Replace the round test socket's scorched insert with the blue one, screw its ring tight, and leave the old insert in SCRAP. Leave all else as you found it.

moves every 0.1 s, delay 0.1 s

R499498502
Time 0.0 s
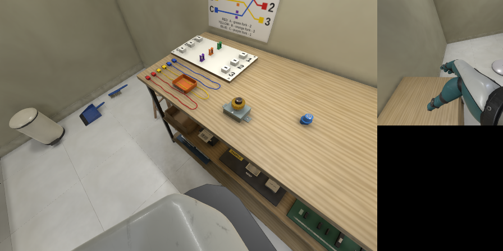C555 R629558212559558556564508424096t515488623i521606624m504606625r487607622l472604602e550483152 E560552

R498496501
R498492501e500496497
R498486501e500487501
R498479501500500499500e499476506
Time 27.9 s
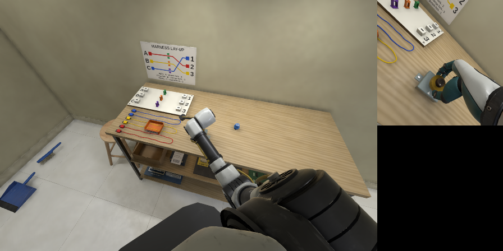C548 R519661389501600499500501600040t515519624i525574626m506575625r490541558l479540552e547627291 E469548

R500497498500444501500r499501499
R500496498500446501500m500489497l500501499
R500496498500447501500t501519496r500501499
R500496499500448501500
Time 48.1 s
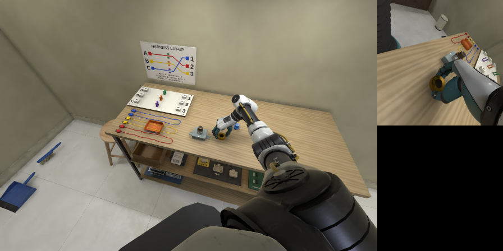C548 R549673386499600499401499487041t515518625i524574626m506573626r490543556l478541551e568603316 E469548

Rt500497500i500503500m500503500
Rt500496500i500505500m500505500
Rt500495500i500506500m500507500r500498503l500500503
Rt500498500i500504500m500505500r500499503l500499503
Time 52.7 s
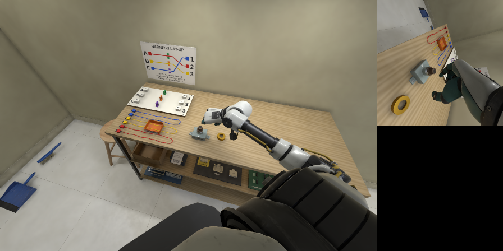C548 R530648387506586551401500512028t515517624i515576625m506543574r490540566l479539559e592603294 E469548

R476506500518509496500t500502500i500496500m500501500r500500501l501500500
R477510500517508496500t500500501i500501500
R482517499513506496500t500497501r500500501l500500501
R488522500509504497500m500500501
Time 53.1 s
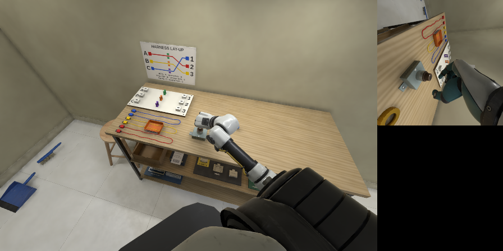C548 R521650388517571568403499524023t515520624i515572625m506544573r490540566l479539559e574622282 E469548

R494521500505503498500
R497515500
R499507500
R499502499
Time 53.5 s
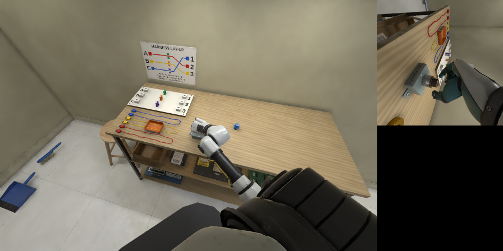C548 R518657388522565573404500528026t515518625i515575625m506544574r490540566l478539560e564628276 E469548

hold
Rt500507500i500495500
hold
Ri500495500
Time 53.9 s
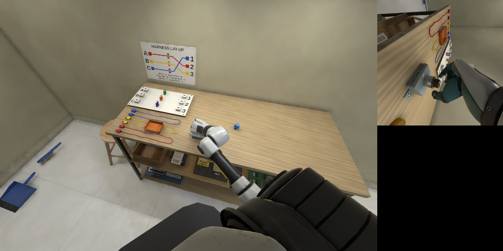C548 R518658388522564573404500528025t515519625i515574625m506544574r490540566l478539560e563628275 E469548

Rt500506500i500495500
Rt500505500i500495500
Rt500505500i500495500
Rt500505500i500495500
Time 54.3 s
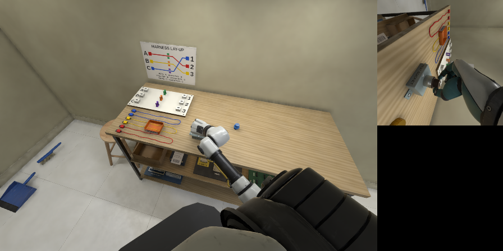C548 R518658388522565573404500528013t515528625i515568625m506544574r490540566l478539560e563628275 E469548

Rt500501500i500499500
Rt500508498i501492498m500500499r500500499l501500499
Rt501515495i502485495m500500497r500500497l501500497
Rt502520493i503480493
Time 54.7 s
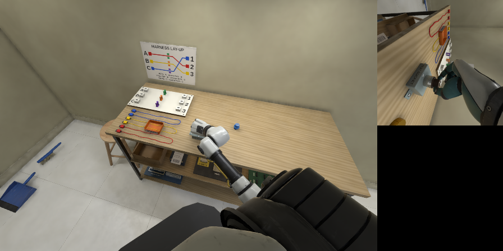C548 R518658388522565573404500528010t515530625i516565626m506544574r490540566l479539559e563628275 E469548

Rm500500497r500500497
Rt502520493i503480493m500500497r500500497l500500498
Rm500500497r500500497l500500498
Rm500500497r500500497l501500498
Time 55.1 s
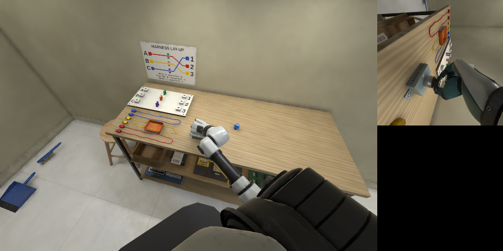C548 R518658388522564573404500528008t516531624i516565625m506544570r490540562l479539556e563628275 E469548

Rm500500497r500500497l501501498
hold
Rm500500497r500501497l500500498
R499499500
R499499501m500500497l500501498
hold
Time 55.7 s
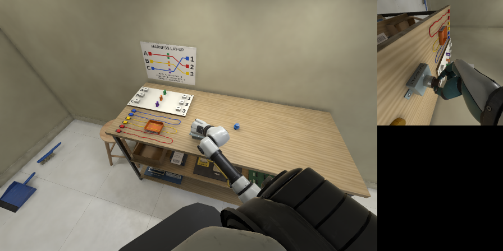C548 R518658388522564573404500528008t516531624i516565625m506544565r491541557l479540552e563628276 E469548

R499499500m500501498r499501499l500501499
hold
hold
R499493500r500502499l500501499
R499486500
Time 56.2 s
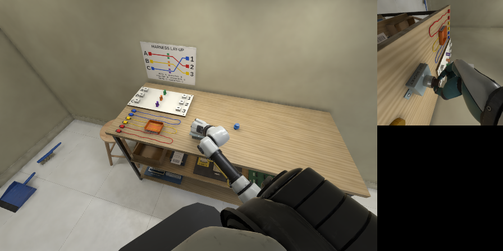C548 R518658388522565573404500528009t516531624i516565625m506545562r490542556l478541551e563628276 E469548

R499480500
R496480500500499500500
R483481503500497500500
R467483506500494500500
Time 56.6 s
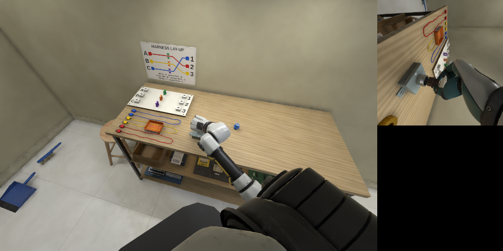C548 R517651389521564574404500527009t516531624i516565625m506545562r490543556l478542550e565627277 E469548

R452489509500492500500
R446496511500491500500
R442500512500491500500
R443500512500490500500
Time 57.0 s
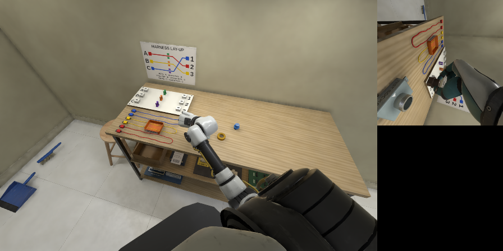C548 R498648392513564575401500517009t516531624i516565625m506545562r490543556l478542550e549630282 E469548

R443500512500490500500
R443500511500490500500
R443500511500490500500
R443500511500490501500
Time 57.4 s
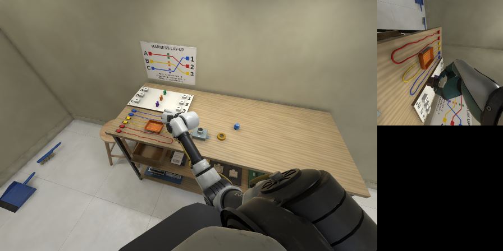C548 R475649397503565576400501503009t516531624i516565625m506545562r490543556l478542550e528628288 E469548

R444502511500490501500
R448508510500491500500
R464517506501494500500
R482524502
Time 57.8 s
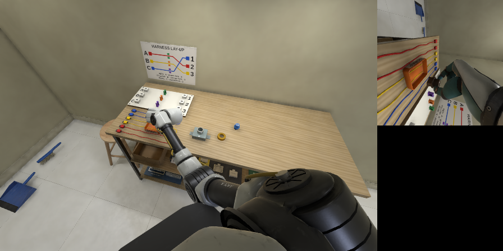C548 R453652402493565576400500490009t516531624i516565625m506545562r490543556l478542550e513621296 E469548

R495519499500499500500
R499507499
hold
hold
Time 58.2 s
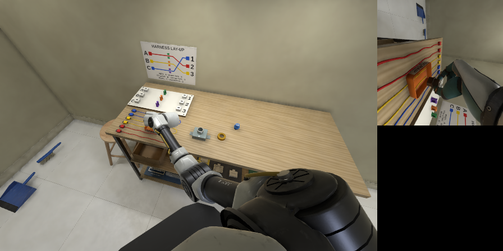C548 R451659402492565576401500489009t516531624i516565625m506545562r490543556l478542550e510619298 E469548

hold
hold
hold
R501497498
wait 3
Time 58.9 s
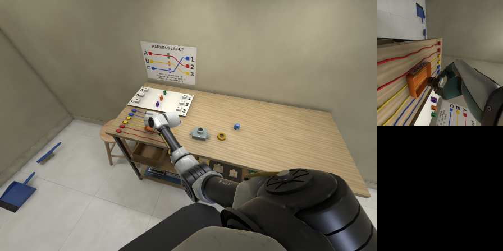C548 R451658402492565576401500489009t516531624i516565625m506545562r490543556l478542550e510619298 E469548

R499508499
R499516499
R500519499
R500514499501500501500
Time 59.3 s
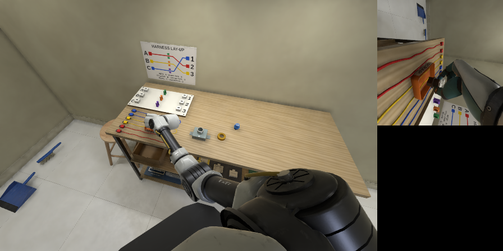C548 R451663402492565576401500489009t516531624i516565625m506545562r490543556l478542550e510619299 E469548

R500509498
R500507498t502514495i502485495
Rt501505499i501495499
Rt500499500i500501500
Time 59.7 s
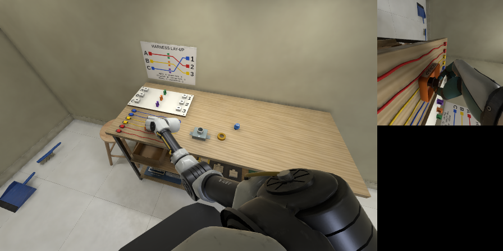C548 R451667402491564576401500489009t516531624i516565625m506545562r490543556l478542550e510618299 E469548

Rt500497500i500503500
Rt500496500i500505500
Rt500489500i500510500m500499505r500498504l500498504
Ri499507500m500498507l500499503
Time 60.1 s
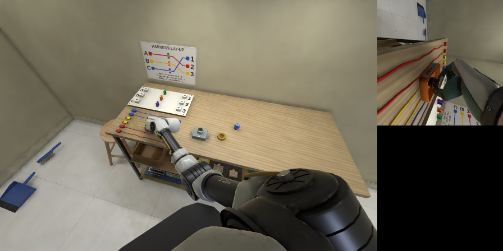C548 R451667402491564576401500489015t516527624i516569625m506545562r490543556l478542551e510618299 E469548

Rt499494500i499503500m500499509r500498507l501498506
Rm500500506r500500504l500499502
Rm500500505r500500502l501498503
Rr500500502l501499503
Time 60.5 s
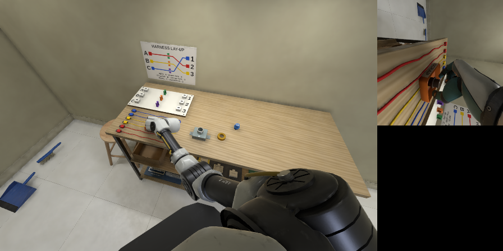C548 R451667402491564576401500489025t515519624i515574625m506543572r490541562l478540556e510618299 E469548

hold
Rr500500502l500500502
Rr500500502
hold
Rr500499501
R500493499t500499500i500501500
R500484499
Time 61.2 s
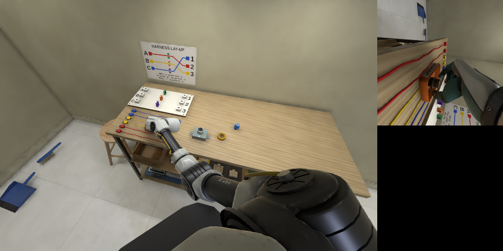C548 R451667402491564576401500489025t515519624i515574625m506543574r490540566l479539559e510618299 E469548

R504473498499501500500
R512465498497503499500
R526468499495506499500
R541479500492509500500
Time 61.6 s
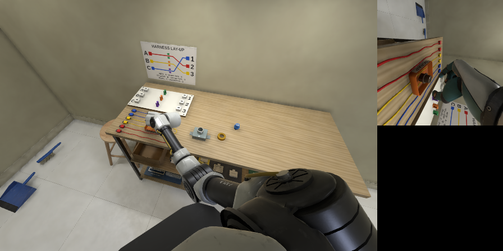C548 R454657402494566575400500491026t515518624i515575625m506543574r490540566l479539559e512620298 E469548

R552490501489511500500
R555494501488512500500
R555494501489512500500
R555495500489512501500
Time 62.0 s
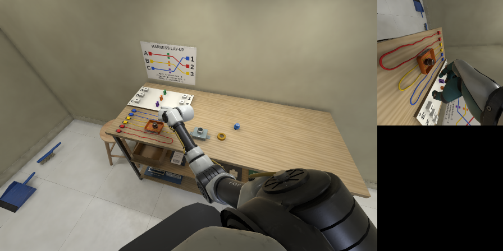C548 R475653403504576564400500507026t515518624i515575625m506543574r490540566l479539559e522623298 E469548

R555495500489512501500
R555494501489512502500
R555495501489512503500
R556496501489512503500
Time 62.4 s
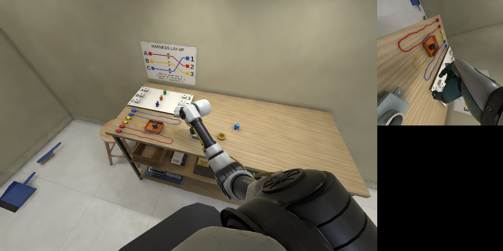C548 R497652403512585551403500523026t515518624i515575625m506543574r490540566l479539559e539623301 E469548

R556499500489512503500
R555501500489512503500
R555502501489512504500
R555503501490512505500
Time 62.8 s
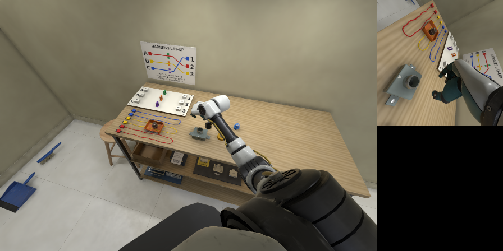C548 R520653403515593535408500539026t515518624i515575625m506543574r490540566l479539559e558618304 E469548

R556504501490512505500
R557505501490512506500
R557505501490512506500
R557506501491512506500
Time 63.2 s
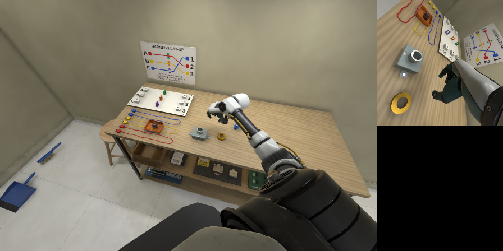C548 R542656403512597519416500554026t515518624i515575625m506543574r490540566l479539559e575609305 E469548

R555506501492512507500
R556506500492512507500
R551505500492511507500
R544504500494509506500
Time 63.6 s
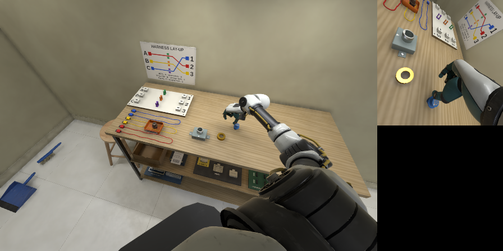C548 R565659403505600506426500567026t515518624i515575625m506543574r490540566l479539559e586599307 E469548

R529502500496507504500
R514500499
hold
hold
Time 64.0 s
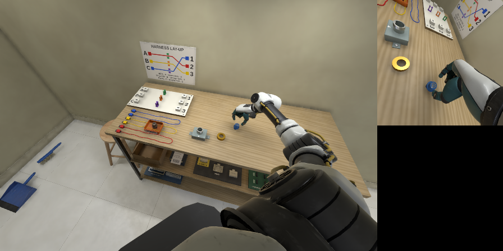C548 R575661403500600500432499573026t515518624i515575625m506543574r490540566l479539559e588594309 E469548

hold
hold
R499508499t500501500i500499500
R499516499t500506499i500494499
R498519498t500503500i500497500
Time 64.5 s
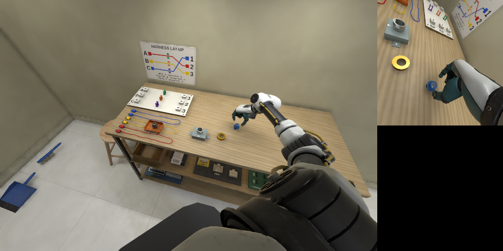C548 R575663404500600500432500573025t515519624i515575625m506543574r490540566l479539559e587595309 E469548

R498513498t501507499i501494499m500500499
R498506498t500499500i500501500m500501500
hold
hold
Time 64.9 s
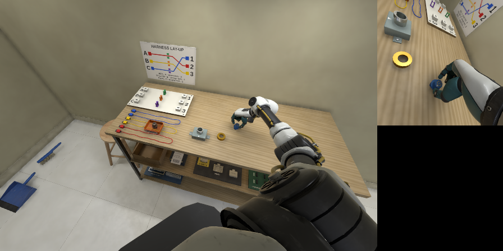C548 R575668403500600500432500573019t515523624i516571625m506543574r490540566l479539559e583598310 E469548

Rt500503500i499497500
hold
hold
Rt500503500i500496500
Rt500503500
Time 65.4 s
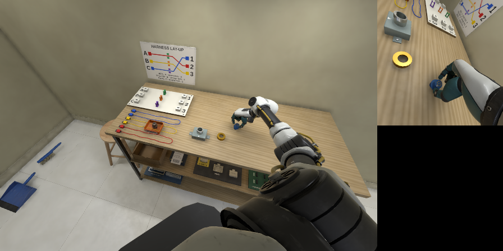C548 R575668403500600500432500573016t515525624i515569625m506544574r490540566l479539559e583598310 E469548

Ri500496500
Rt500503500i500496500
Rt500503500i500496500
Rt500499500i501500500
Rt500506498i501493498m500500499r500500499
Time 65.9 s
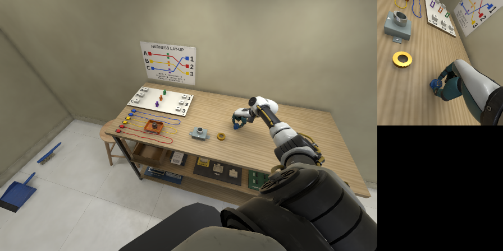C548 R575668403500600500432500573012t515528624i515565626m506544574r490540566l479539559e583598310 E469548

Rt501513496i502486495m500500497r500500497l501501498
Rt502519494i503482494
Rm500500497r500500497l501501497
Rm500500497r500500497
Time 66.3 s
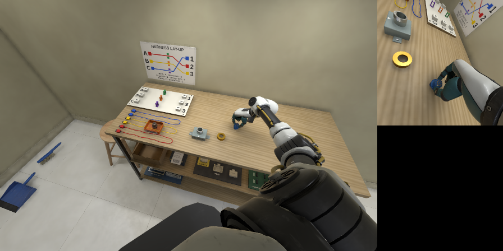C548 R575668403500600500432500573010t515529623i516563625m506544571r490540563l479540557e583598310 E469548

Rm500500497l500500498
Rm500500497r500500497l500500498
hold
Rt502517495m500500497r500501497l500501498
hold
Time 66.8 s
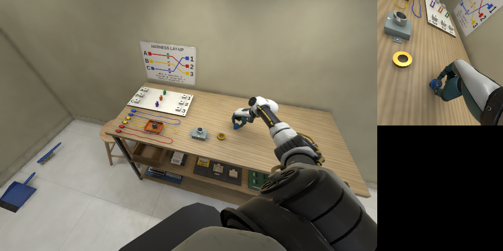C548 R575668403500600500432500573009t515530623i517564625m507544567r490540559l479540554e583598310 E469548

Rm500500497l500501498
R499498498m500500497r499501498l500501498
hold
hold
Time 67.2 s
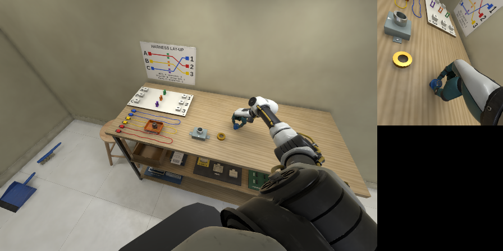C548 R574668403500600500432500573009t515530623i517564625m507544563r490541557l478541552e583598310 E469548

Rt503517495m500501500r500502499
hold
hold
R496482498500501500500
